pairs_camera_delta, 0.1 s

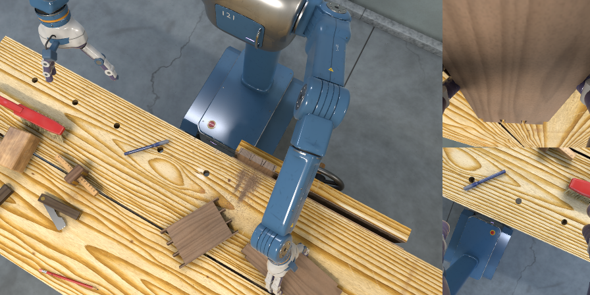R -324 -171 824, 1 57 82, -100 -3 3, 126, tips 0 -75 146, 12 74 147, -12 74 147. L 188 335 967, 33 54 77, 67 -71 22, 114, tips 0 64 146, 12 -72 146, -12 -62 147. Camera 1040, 0 -27 -96

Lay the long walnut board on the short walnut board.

R: position x=+1 y=+0 z=+0 rotation rx=-0.1 ry=-0.1 rz=+0.0 | L: position x=+1 y=+1 z=+0 rotation rx=-0.3 ry=-0.3 rz=+0.2 grip=-16 thumb thumb_x=+0 thumb_y=-31 thumb_z=+1 index index_x=+0 index_y=+29 index_z=+5 middle middle_x=+0 middle_y=+28 middle_z=+1
